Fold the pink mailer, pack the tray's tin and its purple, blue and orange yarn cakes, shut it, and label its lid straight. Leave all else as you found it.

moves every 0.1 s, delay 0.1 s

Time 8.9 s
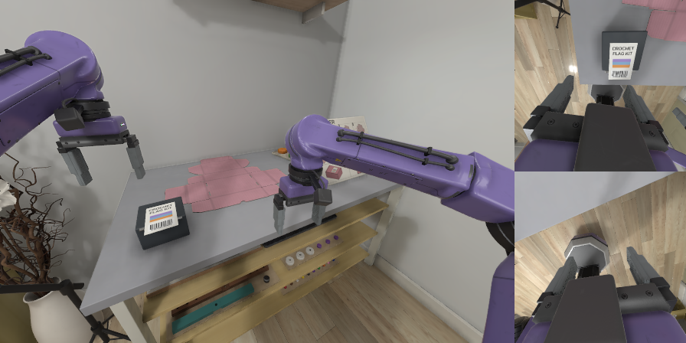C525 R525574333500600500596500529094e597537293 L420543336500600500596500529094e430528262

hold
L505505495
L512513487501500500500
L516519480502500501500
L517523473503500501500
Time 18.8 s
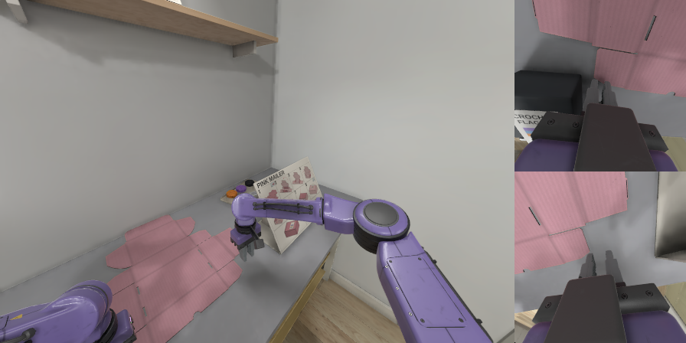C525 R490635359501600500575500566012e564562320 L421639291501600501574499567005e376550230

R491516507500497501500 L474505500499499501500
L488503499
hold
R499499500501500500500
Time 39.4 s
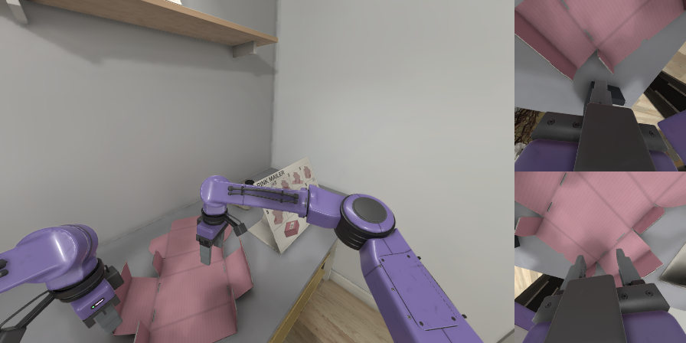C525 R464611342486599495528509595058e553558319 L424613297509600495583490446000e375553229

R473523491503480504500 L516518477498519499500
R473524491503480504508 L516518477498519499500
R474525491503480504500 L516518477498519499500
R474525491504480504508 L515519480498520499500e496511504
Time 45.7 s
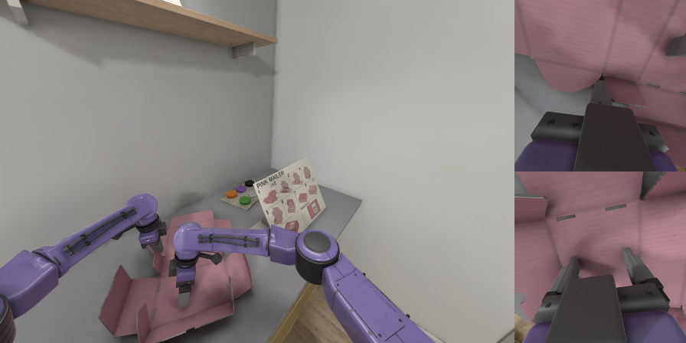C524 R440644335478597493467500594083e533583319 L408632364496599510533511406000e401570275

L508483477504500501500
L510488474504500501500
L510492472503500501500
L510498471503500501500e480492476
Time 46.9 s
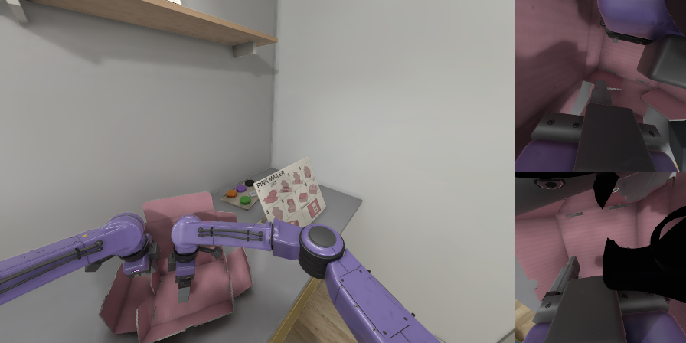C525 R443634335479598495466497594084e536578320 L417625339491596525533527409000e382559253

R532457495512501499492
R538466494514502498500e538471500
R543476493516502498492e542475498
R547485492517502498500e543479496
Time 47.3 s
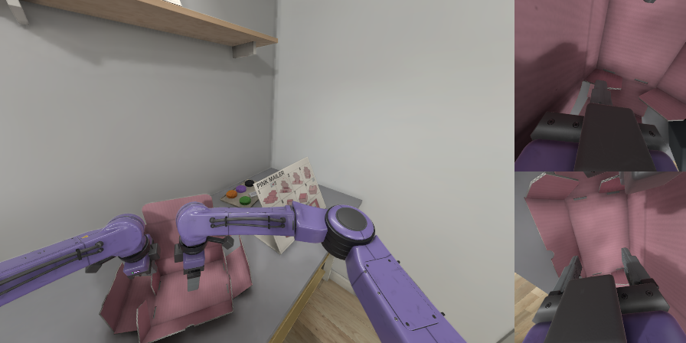C525 R454618333480597511468483593076e549565321 L417626339491596525533527409000e382560253

R549492492518502498488e543482494
R550502492518502497500e540487493
R547509493518502497488e536492493
R534510495513502498500
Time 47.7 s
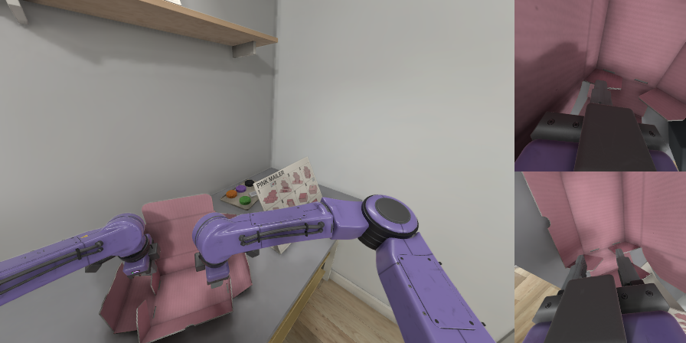C525 R472614330482592534470462587056e565558319 L417626339491596525533527409000e382560253

R518507497507501499500
R507504500
R502502501
hold
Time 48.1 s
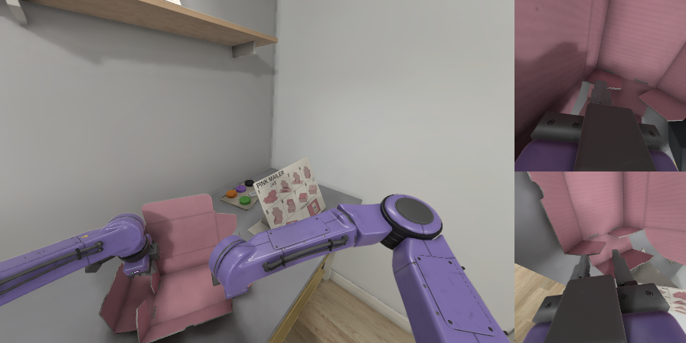C525 R481617328483588545471452583044e572558318 L417626339491596525533527409000e382560253

R500500500500500499488
hold
R499500501500500500500
R499501501
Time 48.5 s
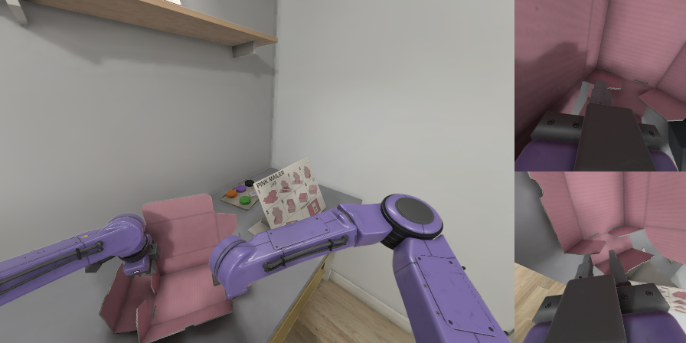C525 R481617328484588545470452583032e572557318 L417626339491596525533527409000e382560253

hold
hold
R500500500500500500497
R500500500500500500497
hold
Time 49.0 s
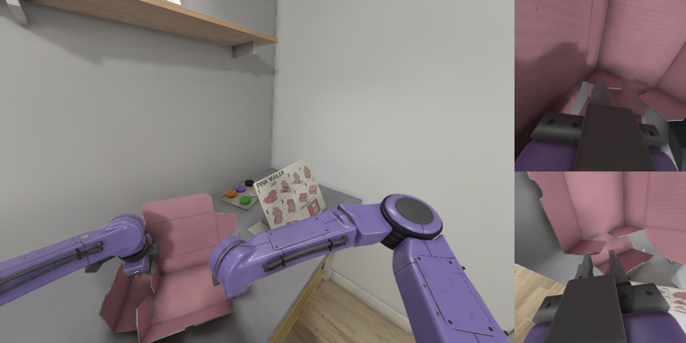C525 R481617328484588545470452583029e572557318 L417626339491596525533527409000e382560253

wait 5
R499501501
R499501502
hold
hold
hold
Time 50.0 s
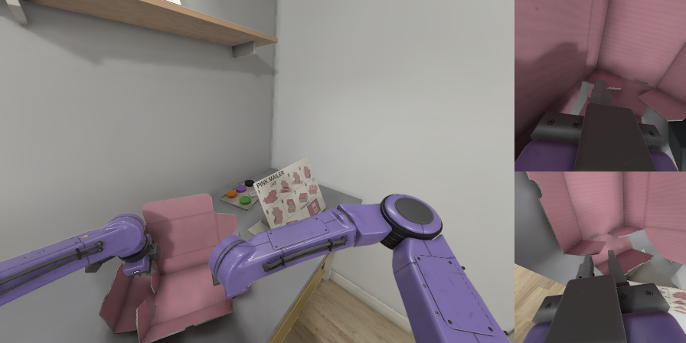C525 R481617329484588545470452583029e572557318 L417626339491596525533527409000e382560253

R498508502500501500500
R496514504498503499500
R494514509493502498500
R493507514488501496500
R494504518485500495500e491511505
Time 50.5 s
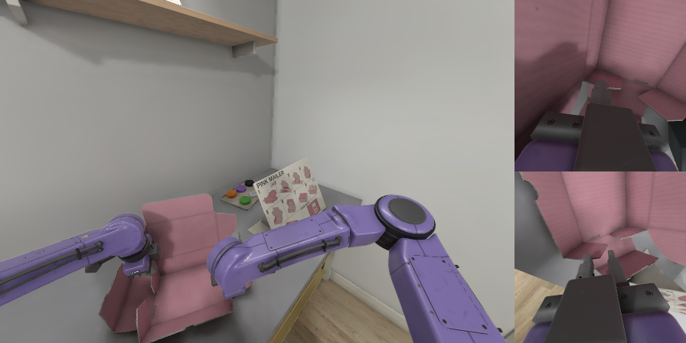C525 R480620330486589543472455585029e570559319 L417626339491596525533527409000e382560253

R493505520483500495500
R493507520482500495500
R492508520483500495500
R492510519488500496500
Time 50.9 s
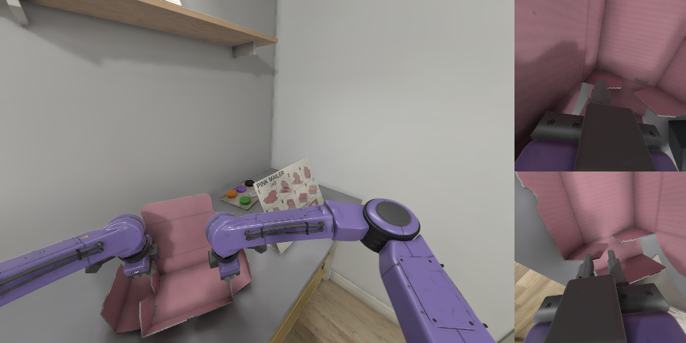C525 R478621337492597523470476592029e565562320 L417626339491596525533527409000e382560253

R492511519493500498500
R492513519497500499500
R492514517497500499500
R494514512494500498500e485514503
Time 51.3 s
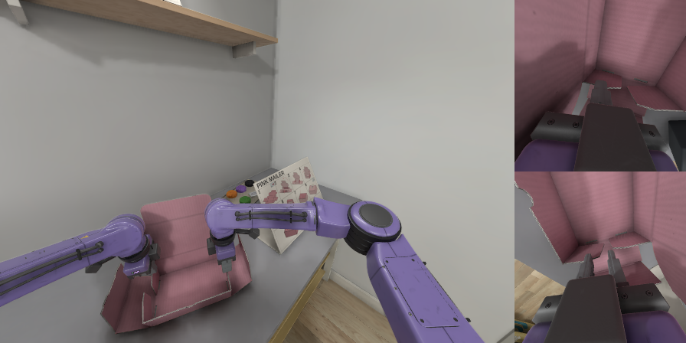C525 R475624344496599511469489594028e559564321 L417626339491596525533527409000e382560253

R497512507490500497500 L499501501499499500517
R499508503492500497500 L499494496498493497500
L500486489496487494524
L500478484495482492500
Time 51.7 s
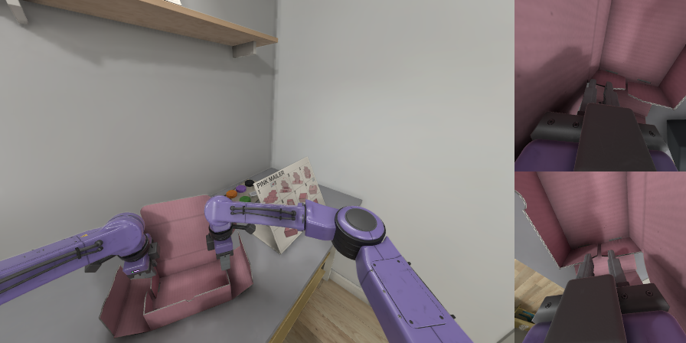C525 R473627347499600500469499595029e554568322 L417625339492597524536526410017e382559253

L501474483495481492513
L500475483496480491500
L497478485497480491503e495493486
L491483486498480492500e492497483
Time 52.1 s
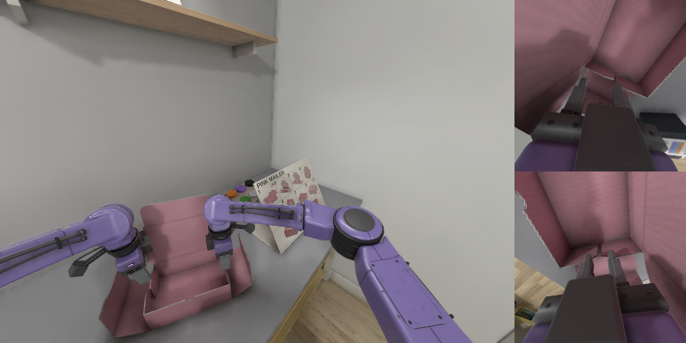C525 R473627347500600500469500595029e553568322 L417616332497598518558516420048e381554248

L485487489500480493500e490500480
L479492491503480494500
L476495492504480494500
L474497492505480494500
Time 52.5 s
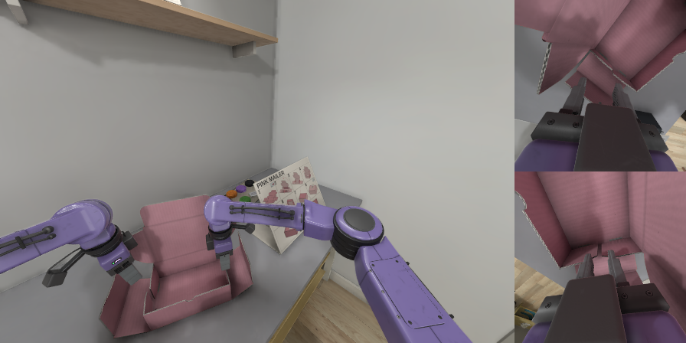C525 R473627347500600500469500595029e553568322 L413611328502598518579509439051e378554241

L473497493505480494497
L473498494506480494500
L474498495506480494496
L477499496505480494500
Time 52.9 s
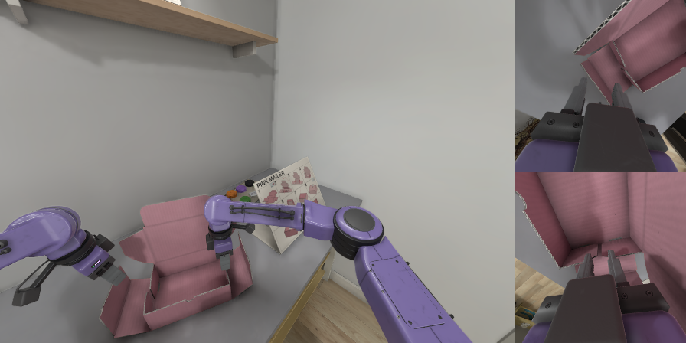C525 R473627347500600500469500595029e553568322 L403610325504596526592506462048e374557231

L480499498505481493496
L484501500505481492500
L487502502506482491500e494514486
L489502504506482490500
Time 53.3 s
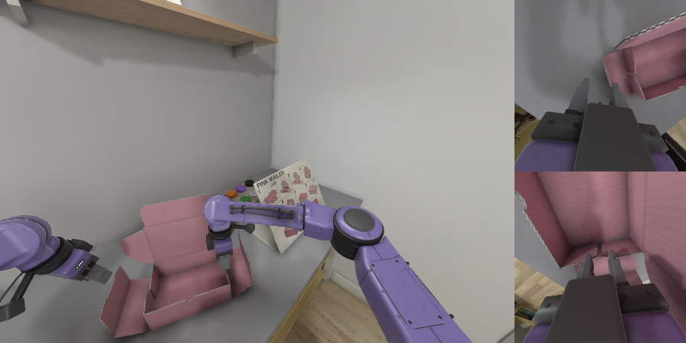C525 R473627347500600500469500595029e553568322 L395609324506594534599499487040e371560224

L490503505506482489500
L491503506507482489500
L492503506507483489497
L492503506507483489500
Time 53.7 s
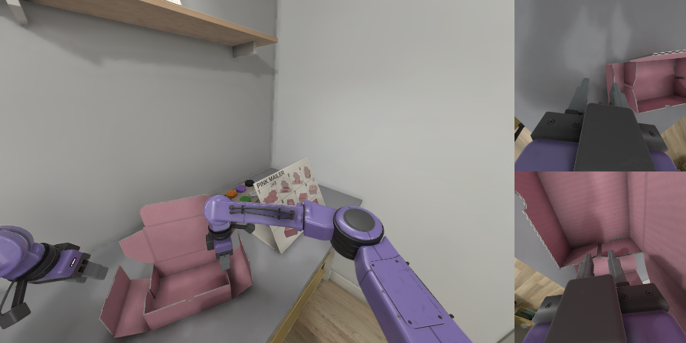C525 R473627347500600500469500595029e553568322 L391610325509590543598485511040e369564219

L492503506506483489500
L495503505504488492500
L497501503502494496500
L499501501501498499500
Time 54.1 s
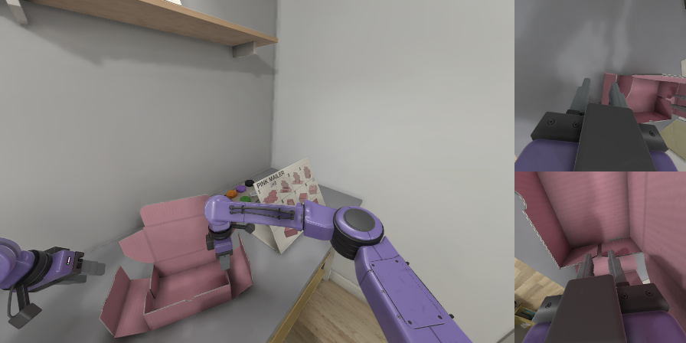C525 R473627347500600500469500595029e553568322 L388611327511585552591471529037e369567216

hold
hold
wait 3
L501499500
L501499499
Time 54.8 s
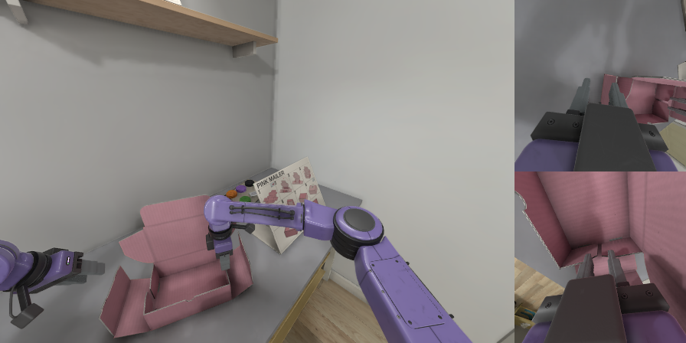C525 R473627347500600500469500595029e553568322 L388612327511584553590469530037e369568215

hold
L500500500
hold
hold
L502515495500498500500
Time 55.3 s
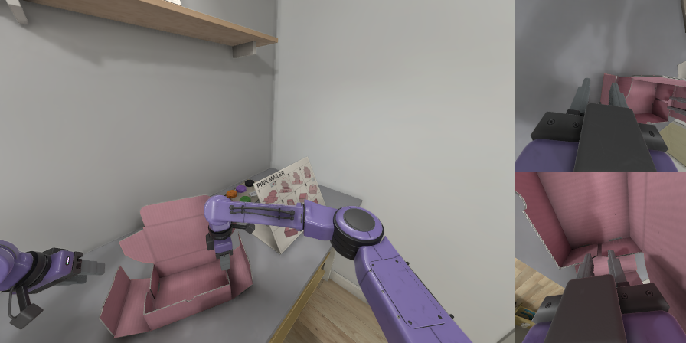C525 R473627347500600500469500595029e553568322 L388611327511584553590469530037e368568215

L504531491500497500500
L506542492500497498500
L508543497501498496500
L509544501502499495500
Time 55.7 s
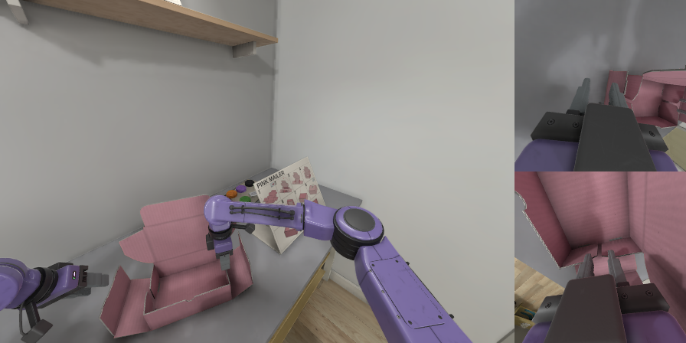C525 R473627347500600500469500595029e553568322 L389622325510584554589468533037e368571213

L510541503502500494500
L514525505502500494500
L518507507502500494500
L521490508502500496500
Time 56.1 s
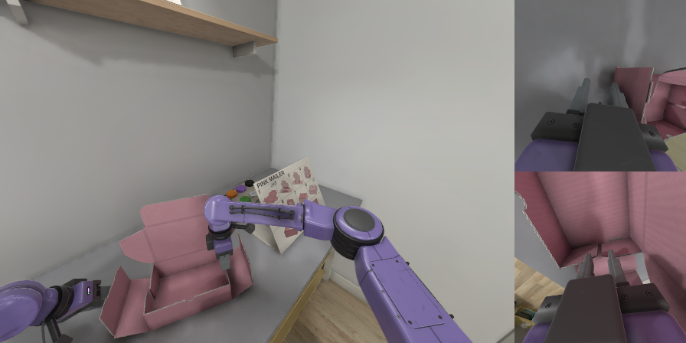C525 R473627347500600500469500595029e553568322 L394635326516581556586461532037e368573215

L522483508
L522482509e501494510
L523484509e502493513
L524487509
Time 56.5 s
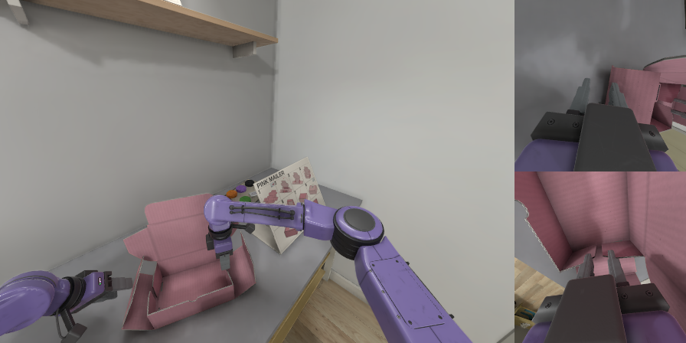C525 R473627347500600501469499595029e553568322 L402629329518580557585458532037e368571218

L526489510
L527493511
L526496510
L518499507
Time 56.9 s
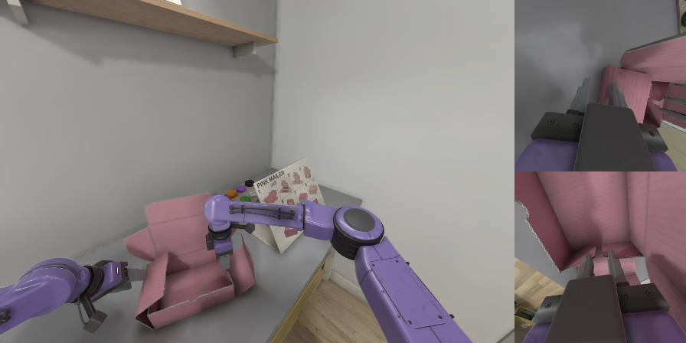C525 R473627347500600501469499595029e553568322 L411625333518580557585458532037e369566224

L510501504
hold
hold
hold
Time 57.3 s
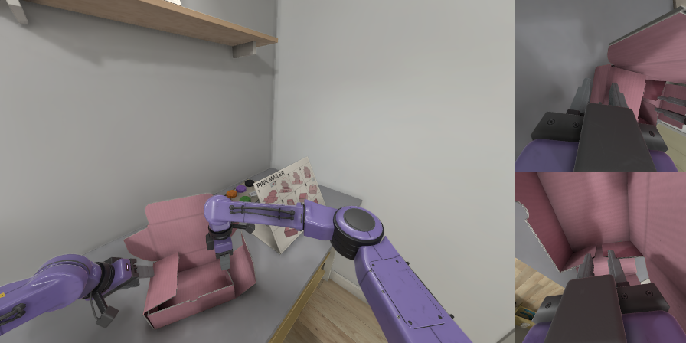C525 R473627347500600501469500595029e553568322 L415625334518580557585458532037e371564228

L507500503499500502500
L514498505498500504500
L519497507498500505500
L519497506498500506500
L514501505497500510500
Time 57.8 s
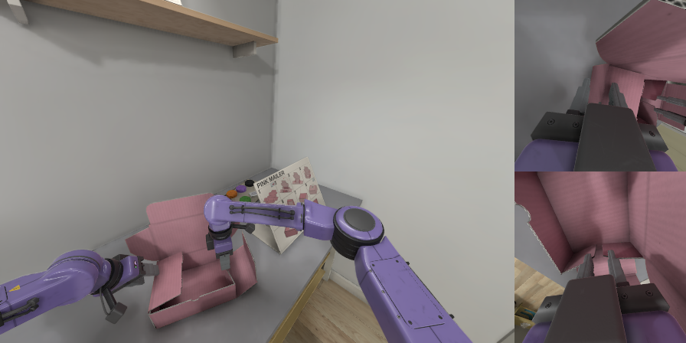C525 R473627347500600501469500595029e553568322 L419624335515582556587462533037e373561233

L509507503495500514500e515484526
L505512503493500517500e518485529
L503516502493500518500
L500519501493500517500
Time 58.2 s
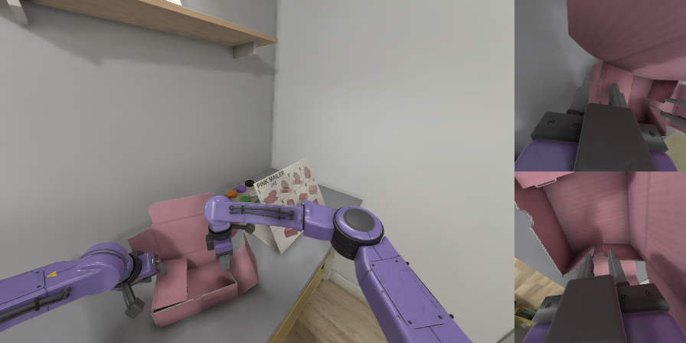C525 R473627347500600501469500595029e553568322 L424626337501586551591478534037e378555242

L498521500494500515500
R500502500 L494523498496500510500
L493524498498500505500
L492522500498500502500
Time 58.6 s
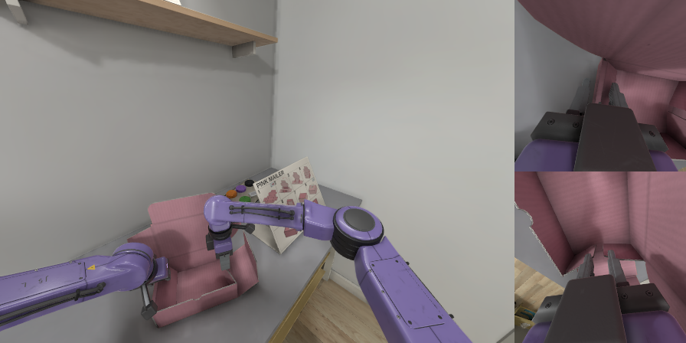C525 R473627347500600500469500595029e553568322 L424632337485588545594498535037e385551251

L493520502498500500500
R501503501499499500503 L495514502498500500500
R501503501499500500503
hold
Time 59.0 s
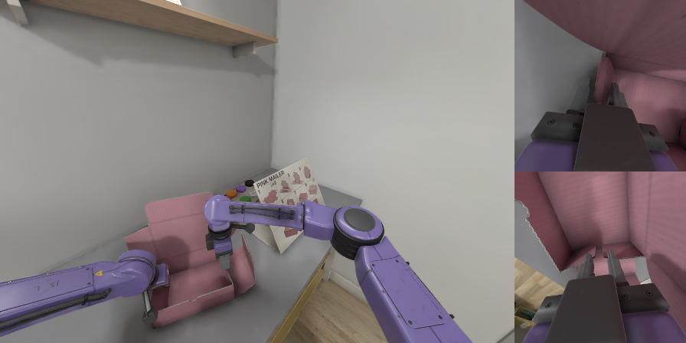C525 R473627347500600500469499595030e553568322 L422638337484589543594500535038e385553253

L498503500499499500492
hold
L498503501
hold
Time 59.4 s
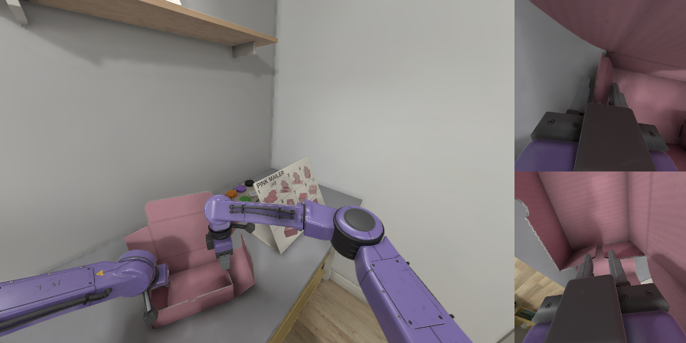C525 R473627347500600500469500595031e553568322 L422639337484589543593500536038e385553253

hold
hold
L498502500500500501490
L498502500500500501490
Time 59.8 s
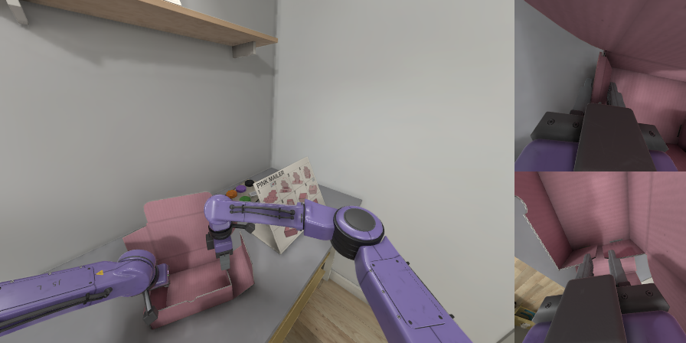C525 R473627347500600500469500595031e553568322 L422639337484589543593499536031e385553253

L499503500499500501490
L499503501499500501490
L500503501499500501490
L500503501499500501492
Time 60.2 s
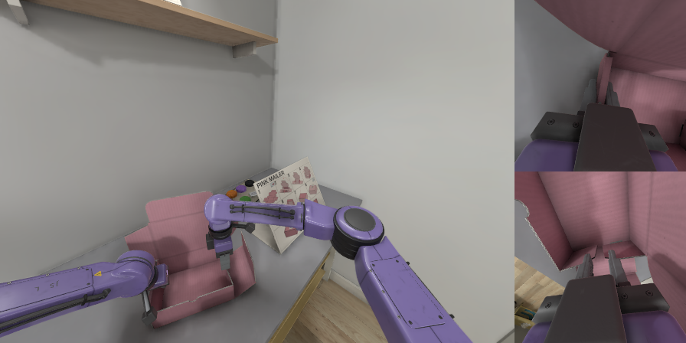C525 R473627347500600500469500595031e553568322 L421639337485589543594499535016e385553253

L500503501499500501492
L500503501499500501492
hold
hold
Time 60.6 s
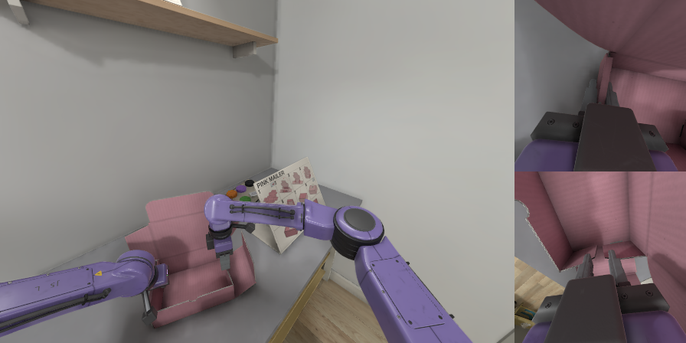C525 R473627347500600500469500595031e553568322 L421639337485589543594499535015e385553253

L500503500499500501510
L500503500499499501511e499503501
Le499503501
L499500501500500500500
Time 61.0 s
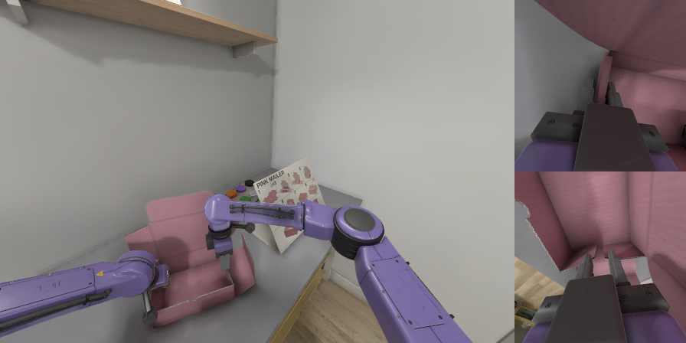C525 R473627347500600500469500595031e553568322 L421639337484589542594500535025e385553253

L499503501
L499509501
L500513500
L499511500
